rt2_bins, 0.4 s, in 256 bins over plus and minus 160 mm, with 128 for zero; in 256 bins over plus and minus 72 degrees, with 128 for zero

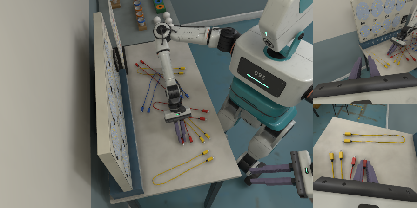R 441 -135 19, 25 51 -82, 90 -44 0, 12. L 464 227 307, 56 -66 -50, -76 -64 0, 24. Base. Camera 829 247 1087, -33 -49 -81, -76 65 -8

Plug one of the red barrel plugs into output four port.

0 132 117 151 127 129 105 254 128 128 128 128 128 128 207 128 128 128
